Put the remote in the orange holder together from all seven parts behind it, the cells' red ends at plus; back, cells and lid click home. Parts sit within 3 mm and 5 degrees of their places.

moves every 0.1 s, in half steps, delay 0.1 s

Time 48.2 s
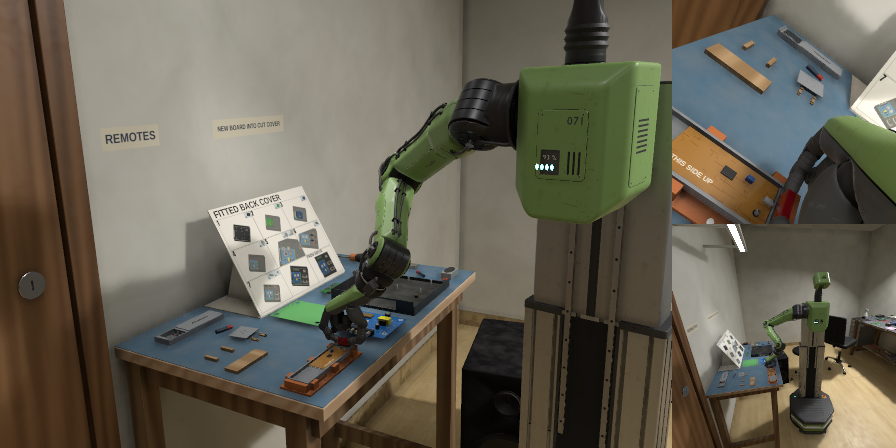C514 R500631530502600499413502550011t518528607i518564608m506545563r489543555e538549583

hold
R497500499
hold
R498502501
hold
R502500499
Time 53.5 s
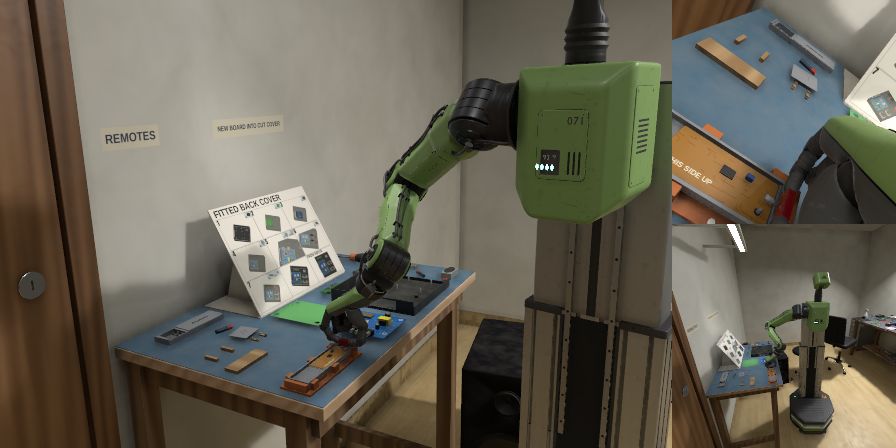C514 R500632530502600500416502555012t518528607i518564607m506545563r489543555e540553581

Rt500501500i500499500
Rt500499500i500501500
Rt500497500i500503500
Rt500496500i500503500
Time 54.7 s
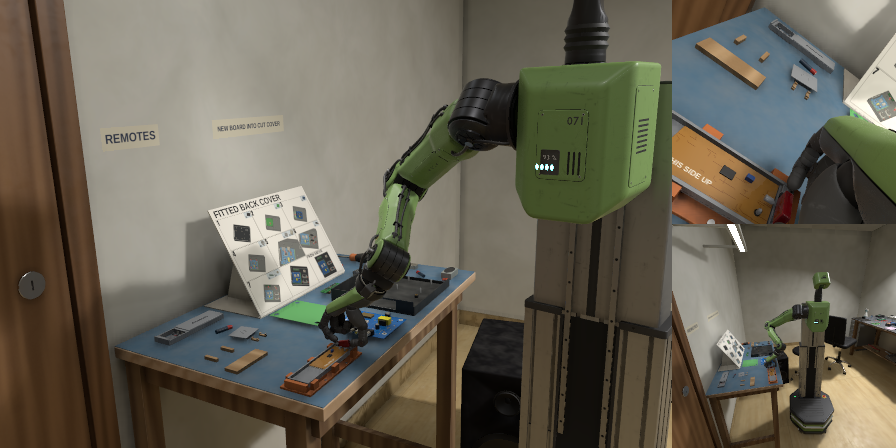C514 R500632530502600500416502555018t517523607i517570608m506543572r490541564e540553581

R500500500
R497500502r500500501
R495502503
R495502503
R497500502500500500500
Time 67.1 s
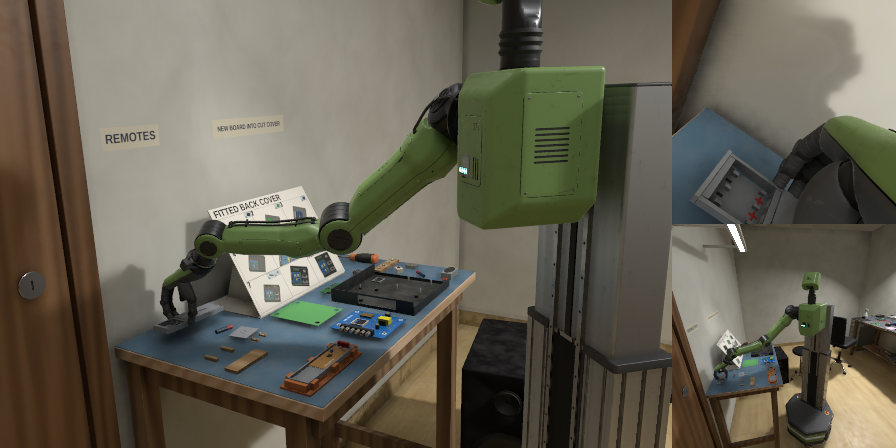C514 R406624563500600500415500553043t515516624i524574626m506574626r490541557e500570545

R500470500e499458498
R500486500e499476498
hold
hold
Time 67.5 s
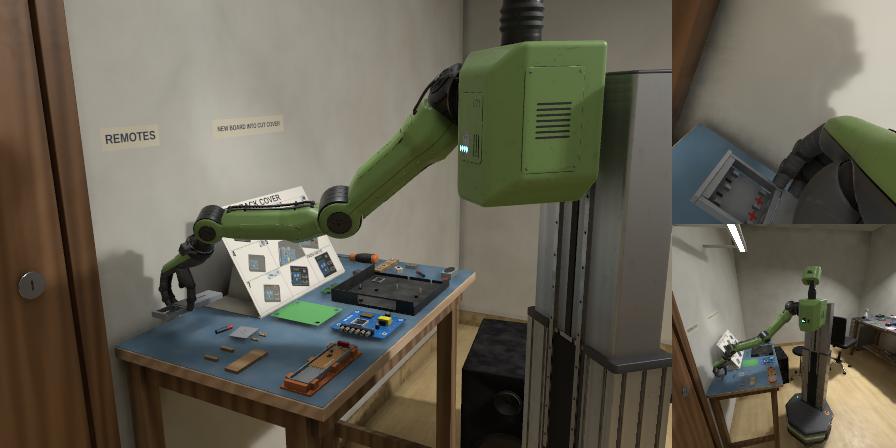C514 R406617563500600500415500552043t515516624i524574626m506574626r490542556e500562545

R499498498
hold
B500500501
B498500507
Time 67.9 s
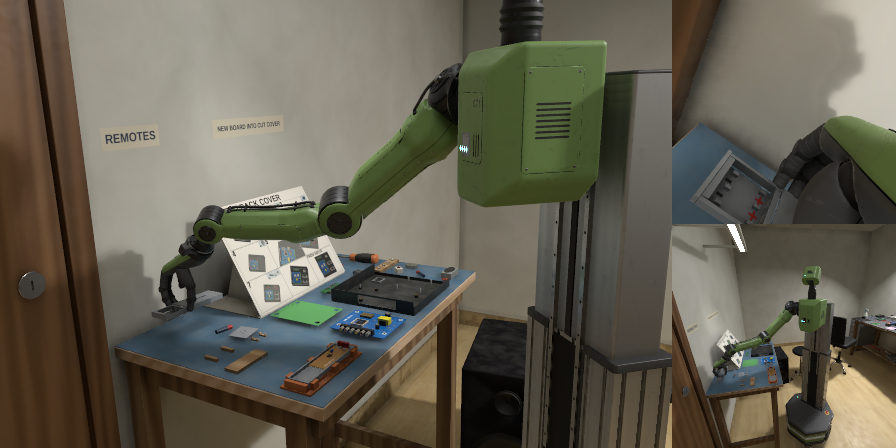C514 R406617563500600500415500552043t515516624i524574626m506574626r490542556e500562545

B496500519
B493500533
R500498496 B490500545
B488499555
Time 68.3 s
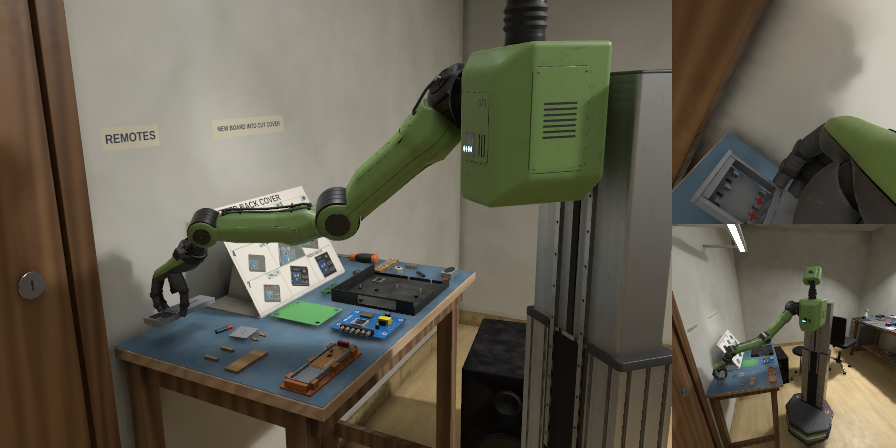C514 R403617552500600500412500547043t515516624i524574626m506574626r490542556e499562541

R501498497 B486499565
B484499571
B483499576
R502498499500498500500 B482499580
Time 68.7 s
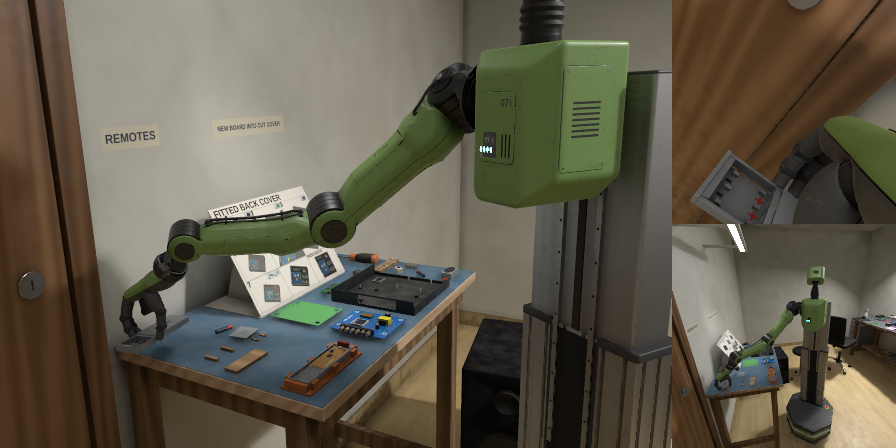C514 R399617518500600500404500529043t515516624i524574626m506574626r490542556e495562527

Rt500517497m500490496r500501500 B482499581
B482499580
R500500500500500500500 B483499577
B485499571
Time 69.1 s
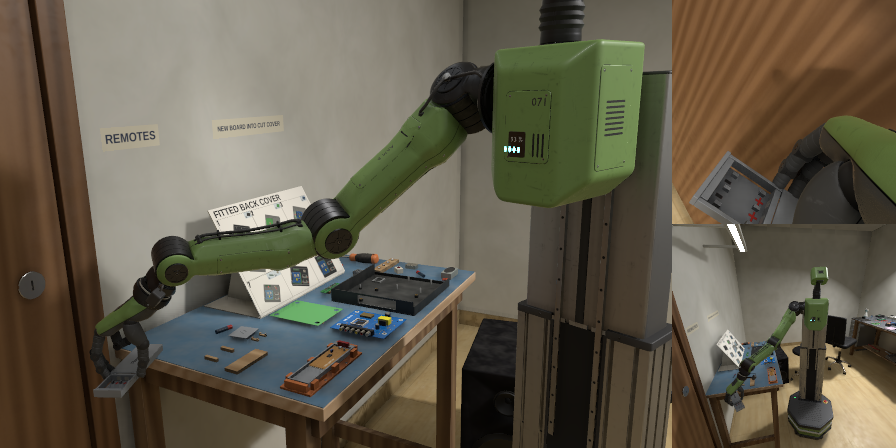C514 R404617471500600500400500503043t515516624i524574625m506573625r490543556e495562503

B486499563
R498498501 B488499553
B490499543
R499500503 B493499530
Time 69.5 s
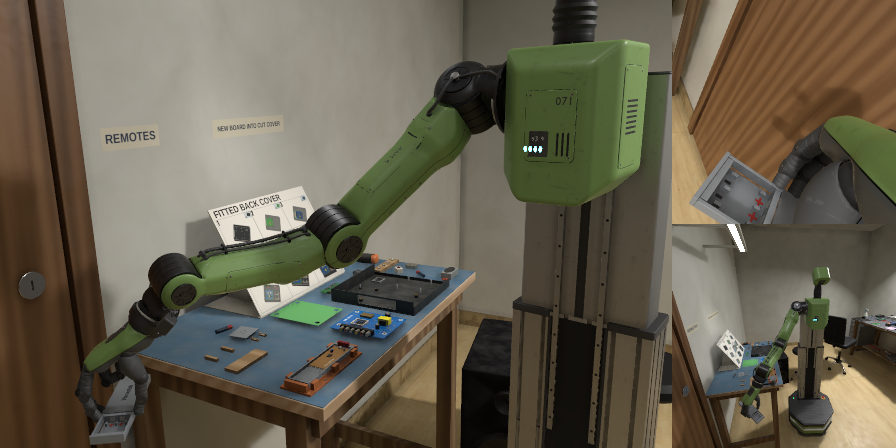C514 R413617444500600500401500487043t515516624i524574625m506573625r490543556e498562489

B496500517
R499502503
hold
hold
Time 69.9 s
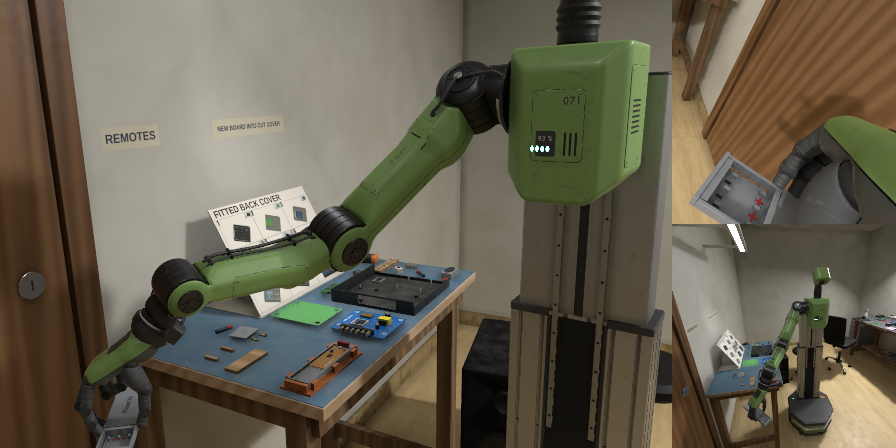C514 R415617439500600500401500484043t515516624i524574625m506573625r490543556e499562487

R500498500
hold
hold
hold
R508502518500504500500
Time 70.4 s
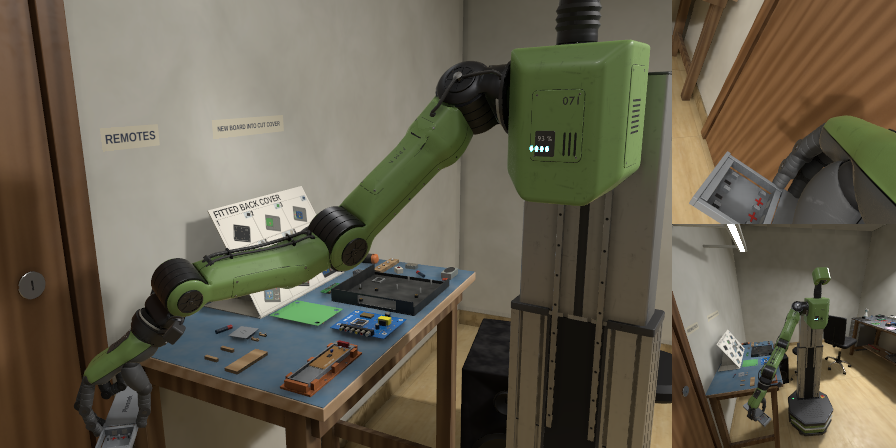C514 R415617439500600500401500484043t515516624i524574625m506573625r490543556e499562487

R519504540502510499500
R534504566503518501500
R546500584503522501500
R561496594502526503500
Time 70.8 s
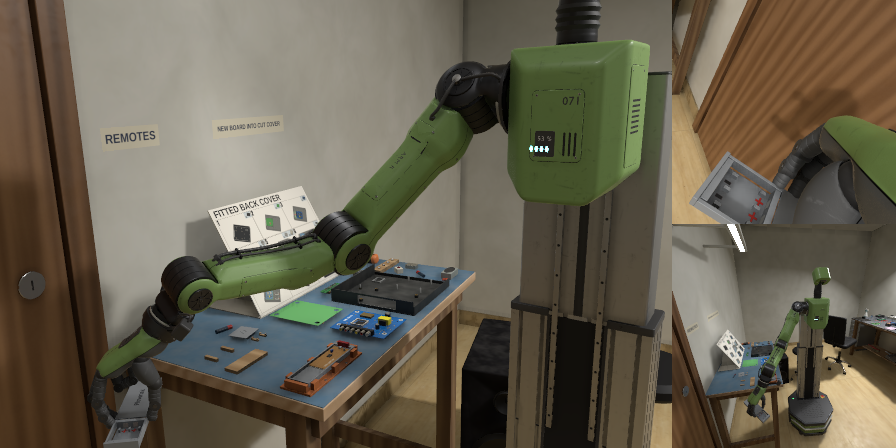C514 R419618447500600501400500491043t515516624i524574625m506573625r490543556e502567495

R573490594500528504500
R584484590497532506500
R591482586492534507500
R599486579491532505500
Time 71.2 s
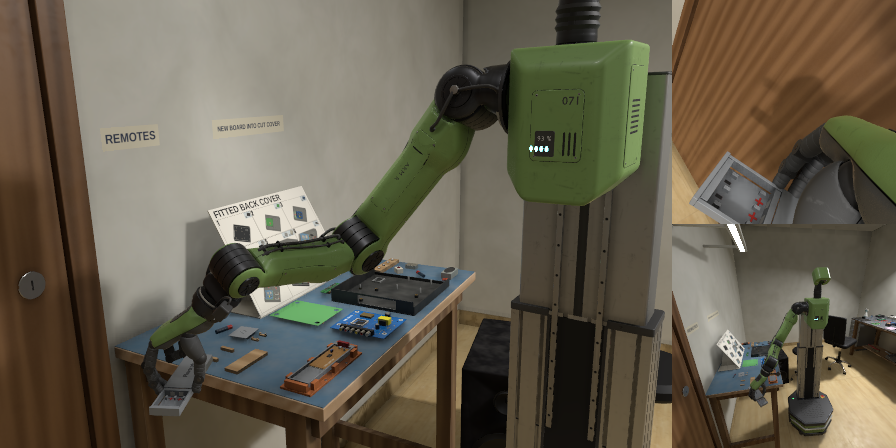C514 R433616467496600501401496511043t515516624i524574625m506573625r490543556e509573519

R604492576491530505500
R607500572494528501500
R607508570495526499500
R606514568497522495500
